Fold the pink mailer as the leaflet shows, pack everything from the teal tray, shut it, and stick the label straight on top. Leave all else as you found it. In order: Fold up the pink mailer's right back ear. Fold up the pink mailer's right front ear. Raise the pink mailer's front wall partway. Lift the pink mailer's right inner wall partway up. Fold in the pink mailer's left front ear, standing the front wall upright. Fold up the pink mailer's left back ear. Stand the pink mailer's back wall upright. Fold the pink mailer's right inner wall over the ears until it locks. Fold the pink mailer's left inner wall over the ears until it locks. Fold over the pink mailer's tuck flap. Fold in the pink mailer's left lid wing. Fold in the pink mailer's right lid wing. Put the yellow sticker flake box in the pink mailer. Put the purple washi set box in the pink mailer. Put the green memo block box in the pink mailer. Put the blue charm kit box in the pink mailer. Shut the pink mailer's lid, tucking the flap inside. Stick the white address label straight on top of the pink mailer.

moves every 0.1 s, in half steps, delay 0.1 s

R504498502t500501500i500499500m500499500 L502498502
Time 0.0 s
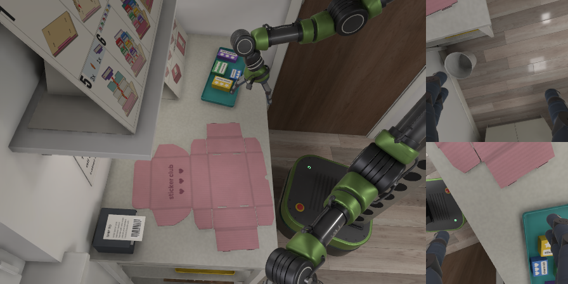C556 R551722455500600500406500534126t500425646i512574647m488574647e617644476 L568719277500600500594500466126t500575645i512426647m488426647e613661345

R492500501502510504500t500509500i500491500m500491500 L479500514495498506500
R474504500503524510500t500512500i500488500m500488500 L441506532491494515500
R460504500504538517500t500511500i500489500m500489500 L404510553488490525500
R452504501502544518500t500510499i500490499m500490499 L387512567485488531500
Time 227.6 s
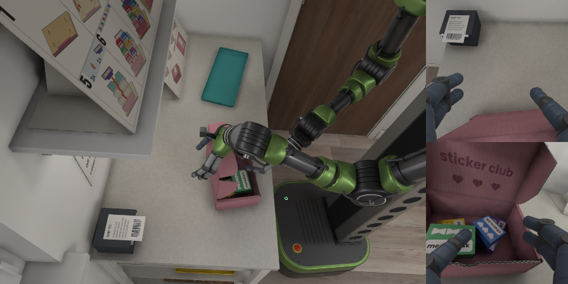C556 R546729390407538504489463592068t500457645i512542646m488542647e658684462 L504703369443582490500512599090t500554646i512447647m488447647e617680343

R531482495531470529500
R531482493531472529500
R531484493532472527500
R531484491534472527500
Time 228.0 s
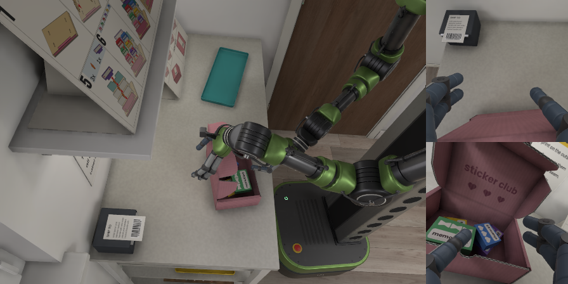C556 R550725389403522494482445582068t500457645i512542646m488542647e661682466 L503703369443582490500512599090t500554646i512447647m488447647e617680343

R529486493536472528500
R527488491536472528500
R525492490536474526500
R525494490536474526500
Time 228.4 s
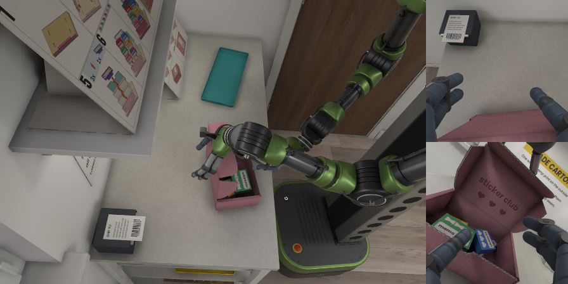C556 R555723388402509481481428567068t500457645i512542646m488542647e664681469 L504703369443582490500512599090t500554646i512447647m488447647e617680343

R523496490538474524500
R521498490538474524500
R519500492538474524500
R517504492538474524500
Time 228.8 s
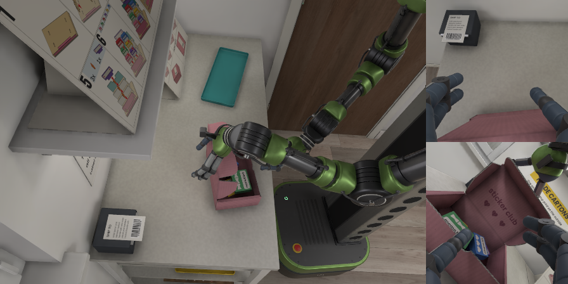C556 R558722386405501468483414548068t500457645i512542646m488542647e665680471 L504703369443582490500512599090t500554646i512447647m488447647e617680343

R515506491538474522500
R513508491540476520500
R511510491540476520500
R511512491540474520500
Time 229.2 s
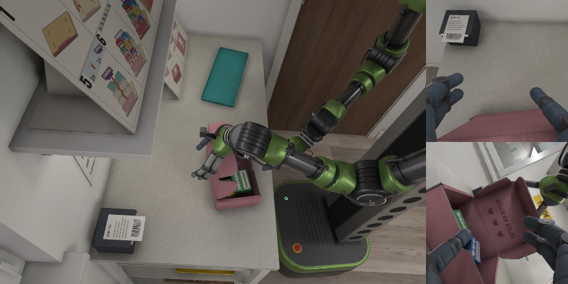C556 R561723384411498454489404526068t500457645i512542646m488542647e667680472 L504703369443582490500512599090t500554646i512447647m488447647e617680343

R509514493540474518500
R507514495540472518500
R504516496540472518500
R502516498541472516500
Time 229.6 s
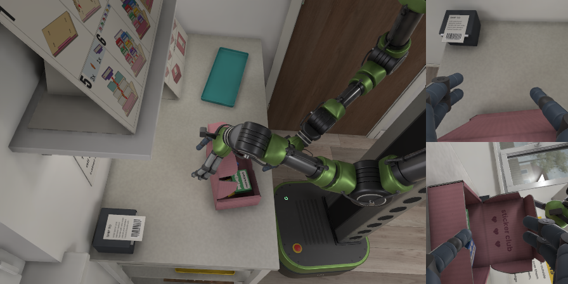C556 R562725383419500442498400502068t500457645i512542646m488542647e668680470 L503703369443582490500512599090t500554646i512447647m488447647e617680343

R502518498541472516500
R500518500539470514500
R500520502539470514500
R500520504539468514500
